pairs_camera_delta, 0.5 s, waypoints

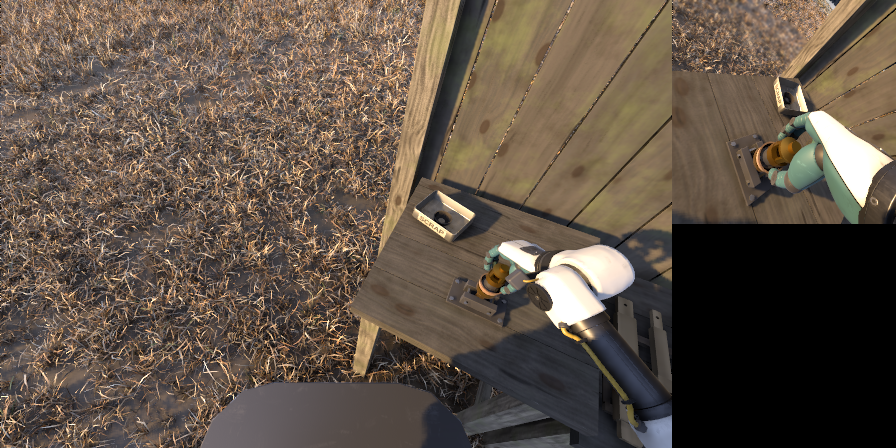R 365 119 674, 1 63 78, -15 -77 62, 45, tips 15 17 124, 24 77 126, 6 76 125, -10 40 65, -22 39 59. Base. Camera 737, 0 -63 -78

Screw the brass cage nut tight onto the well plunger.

position x=+0 y=-1 z=+1 rotation rx=-0.2 ry=-31.2 rz=-38.1 thumb thumb_x=+0 thumb_y=+0 thumb_z=+0 index index_x=+0 index_y=+0 index_z=+0 middle middle_x=+0 middle_y=+0 middle_z=+1 ring ring_x=+0 ring_y=+0 ring_z=+0 little little_x=+0 little_y=+0 little_z=+0 | base forward=+0 left=+0 turn_left=+0.0
